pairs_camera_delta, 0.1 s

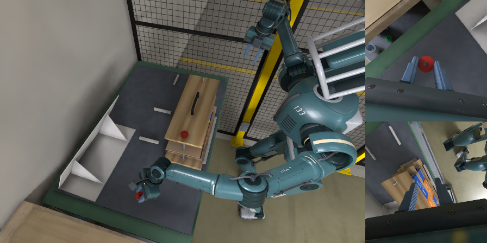R 302 -286 926, -12 56 82, 87 46 -19, 36. L -172 300 850, -47 66 59, -34 -75 57, 32. Base. Camera 985, 1 -61 -79

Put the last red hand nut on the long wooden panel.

R: position x=+0 y=+0 z=+0 | L: position x=+12 y=-48 z=-17 rotation rx=-0.1 ry=+5.4 rz=+6.6 grip=-32 | base forward=+0 left=+0 turn_left=+0.0
